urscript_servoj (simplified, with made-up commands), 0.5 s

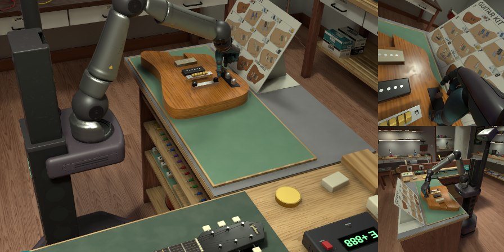R joints -6 25 -3 91 42 41 -68, 597 127 931, 2 2 -100, 71 71 3, 42, tips 15 7 124, 15 85 125, 6 44 73, -10 40 63, -22 39 58. Torso joints 557. Base. Camera -184 -1321 1831, 33 74 -58, 92 -39 2
servoj([-0.1102, 0.4413, -0.0577, 1.5840, 0.7305, 0.7151, -1.1841])
rq_move(142)
set_thumb([0.015, 0.007, 0.124])
set_index([0.015, 0.085, 0.125])
set_middle([0.006, 0.044, 0.073])
set_ring([-0.010, 0.040, 0.063])
set_little([-0.022, 0.039, 0.058])
set_torso([0.557])
set_base([0.000, 0.000, 0.0000])

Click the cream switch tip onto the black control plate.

servoj([-0.1220, 0.4155, -0.0720, 1.5570, 0.6987, 0.7575, -1.1367])
rq_move(145)
set_thumb([0.015, 0.008, 0.124])
set_middle([0.006, 0.044, 0.074])
set_ring([-0.010, 0.040, 0.066])
set_little([-0.021, 0.039, 0.059])
